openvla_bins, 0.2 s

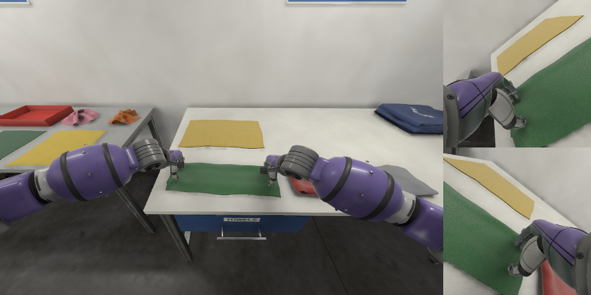R 183 116 573, 0 75 66, 5 -66 75, 42, tips 14 18 124, 21 75 126, 4 76 126, -13 76 122. L -172 98 595, 0 75 66, -6 66 -75, 42, tips 15 -18 124, 21 -75 125, 4 -76 125, -13 -76 122. Base. Head 0 40. Camera 1287, 0 -76 -65

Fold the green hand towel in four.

128 132 131 128 128 128 112 128 128 128 128 128 128 128 128 128 128 128 128 128 132 132 128 128 128 112 128 128 128 128 128 128 128 128 128 128 128 128 128 128 128 128 128
